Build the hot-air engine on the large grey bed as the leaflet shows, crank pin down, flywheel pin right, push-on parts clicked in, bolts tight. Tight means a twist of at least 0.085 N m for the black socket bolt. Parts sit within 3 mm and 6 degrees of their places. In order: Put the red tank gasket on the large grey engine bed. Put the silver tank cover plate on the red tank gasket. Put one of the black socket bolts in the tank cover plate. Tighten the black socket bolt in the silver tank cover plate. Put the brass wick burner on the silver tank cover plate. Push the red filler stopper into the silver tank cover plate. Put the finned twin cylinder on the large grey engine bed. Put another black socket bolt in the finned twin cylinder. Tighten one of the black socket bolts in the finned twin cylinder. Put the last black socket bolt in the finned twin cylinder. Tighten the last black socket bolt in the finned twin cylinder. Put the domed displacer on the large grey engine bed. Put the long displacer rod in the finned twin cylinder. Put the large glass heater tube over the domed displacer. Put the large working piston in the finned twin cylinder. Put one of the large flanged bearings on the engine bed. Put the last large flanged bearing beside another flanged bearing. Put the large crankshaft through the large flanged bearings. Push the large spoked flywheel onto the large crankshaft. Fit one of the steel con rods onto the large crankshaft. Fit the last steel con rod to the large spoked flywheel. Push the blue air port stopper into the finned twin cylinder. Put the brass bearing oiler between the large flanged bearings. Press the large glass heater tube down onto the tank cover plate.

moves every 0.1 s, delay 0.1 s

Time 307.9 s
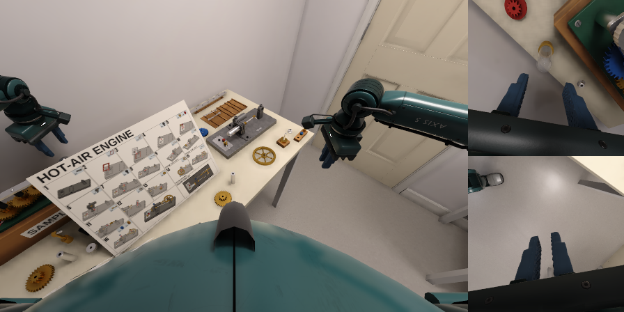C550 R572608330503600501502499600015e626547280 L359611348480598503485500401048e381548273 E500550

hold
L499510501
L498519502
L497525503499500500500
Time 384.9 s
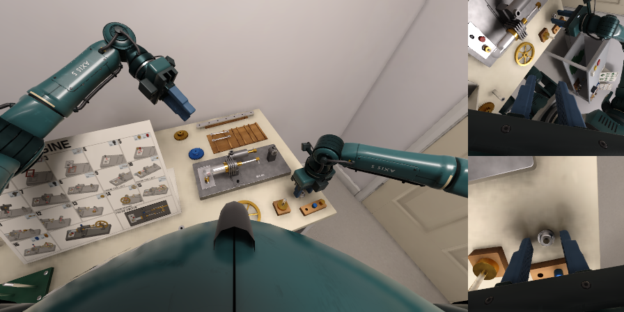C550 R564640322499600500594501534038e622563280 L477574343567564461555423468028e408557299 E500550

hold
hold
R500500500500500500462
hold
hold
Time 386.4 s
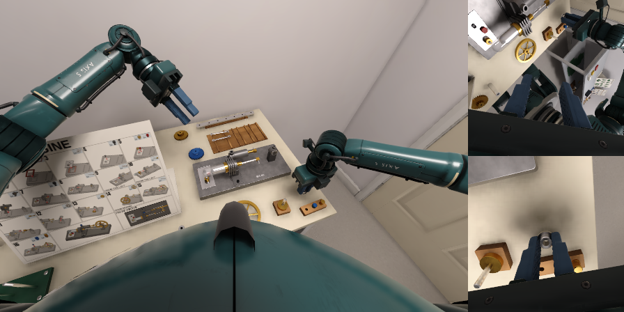C550 R563635322498600500594502533017e623561280 L478577342563566460565426483038e409556299 E500550

R468485504504514511500 L508516495479481521500
R456483506504519516500 L508518495479480523500
R449480507503523521500 L507518495480480524500
R446478507502524523500 L507517495481480523500
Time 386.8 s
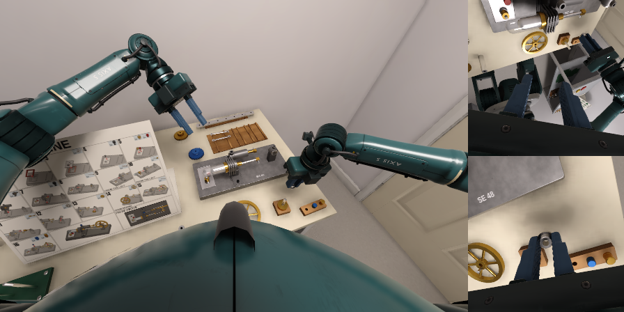C550 R549628324482598507598517513017e621562281 L481584340554571455584452524038e413555302 E500550

R443477506501524524500 L507517495481479524500
R443477507499523525500 L508517495482478525500
R444476507497522526500 L507517495484479524500
R445475507495521526500 L506515495487481522500
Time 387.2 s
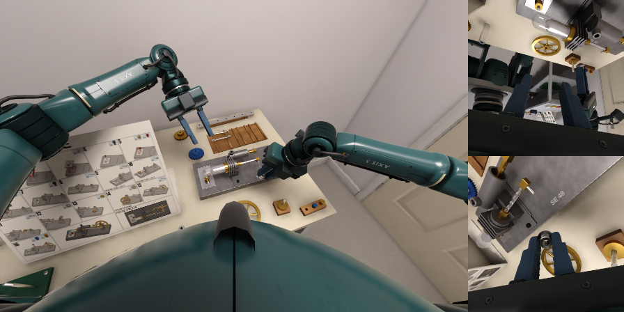C550 R525617327453586519584550479017e617568283 L485592338542575449580496560038e418554305 E500550

R446476506494519526500 L505512496489484519500
R453479505493516524500e480521503 L504509498492488514500
R461482505494513520500e481518502 L503506498495492509500
R471486504496509515500 L501503499498496505500
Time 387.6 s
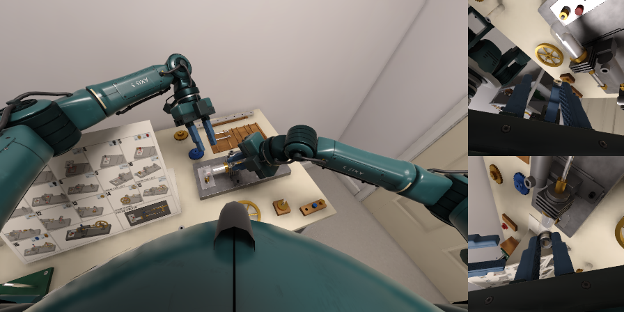C550 R502607329431566528550572452017e608578285 L487597337534576445560528575038e423554307 E500550

R481491502497506510500
R491496501498503505500
hold
hold
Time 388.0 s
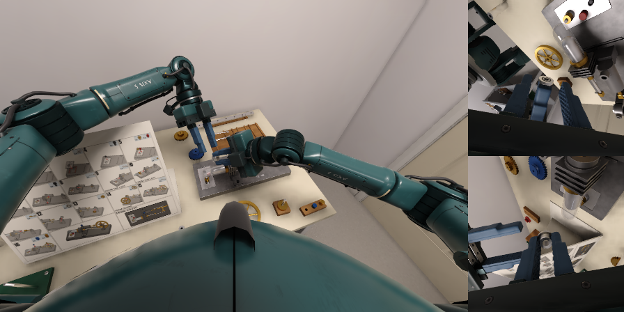C550 R492603331424556532533576444017e603583285 L487599336532577445555532577038e424554307 E500550

hold
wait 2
B500496500
B500491500
B500486500
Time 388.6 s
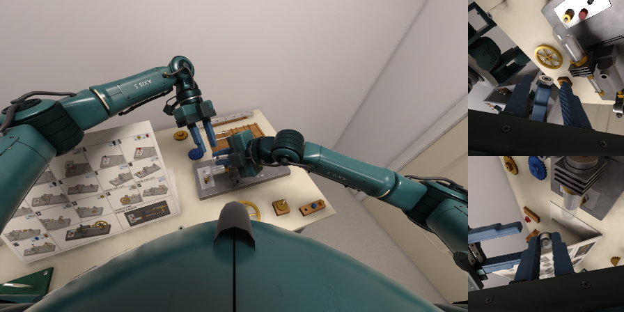C550 R493603331424556532533576444017e603583285 L487599336532577445556532577038e424554307 E500550

B501482500
B501478499
B501475499
B501472500
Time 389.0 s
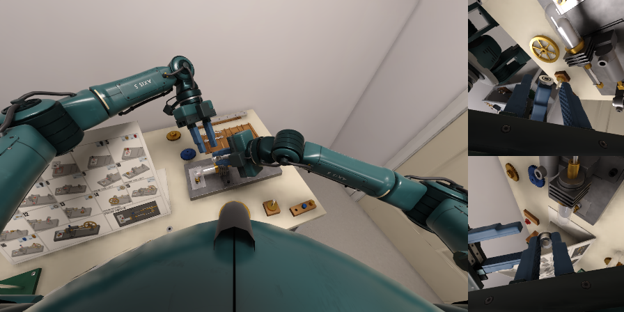C550 R493603331424556532533576444017e602583285 L487599336532577445556532577038e423554307 E500550

B501469500
B501467500
B501466499
B501464499
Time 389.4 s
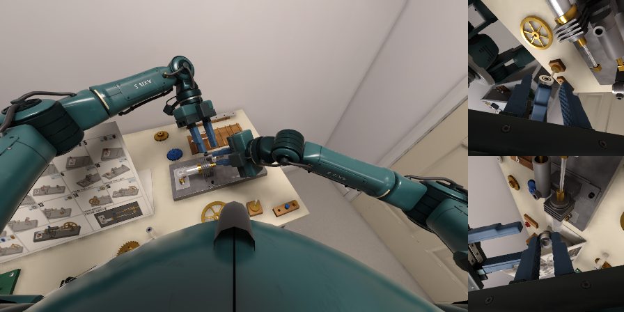C550 R492603331424556532533576444017e601583285 L487599336532577445556532577038e422554307 E500550

B501464500
B501463500
B501464499
B501465499
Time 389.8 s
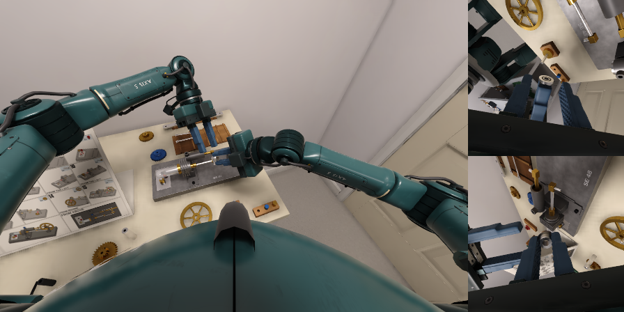C550 R492603331424556532533576444017e601583285 L487599336532577445556532577038e422554307 E500550

B501467500
L500500500 B501470500
B501472500
B501475500
